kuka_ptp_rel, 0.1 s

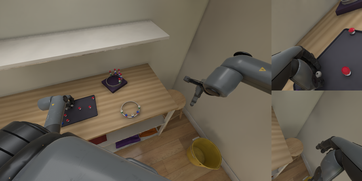R joints 70 70 -65 118 -125 81 -98, 520 -144 1074, 0 0 -100, 96 -28 0, 96, tips 17 -13 122, 29 106 123, 6 107 125, -18 107 121. L joints -17 21 34 90 32 -52 -9, 329 640 801, -1 1 -100, -87 -49 0, 23, tips 17 -27 124, 25 -66 125, 6 -67 124, -13 -40 67. Torso joints 752. Camera 121 27 1501, 58 23 -78, 36 -93 0

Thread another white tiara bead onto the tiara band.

R: PTP_REL {A1 -0.01, A2 0.05, A3 0.01, A4 0.04, A5 0.01, A6 -0.02, A7 0.00}
L: PTP_REL {A1 -0.03, A2 -0.02, A3 0.00, A4 0.06, A5 -0.01, A6 -0.01, A7 0.01}
L: GRIP(21.6)
L: SET_thumb({thumb_x 0.0, thumb_y -2.0, thumb_z 0.0})
L: SET_index({index_x -0.5, index_y 3.0, index_z -1.1})
L: SET_middle({middle_x 0.0, middle_y 1.5, middle_z 0.0})
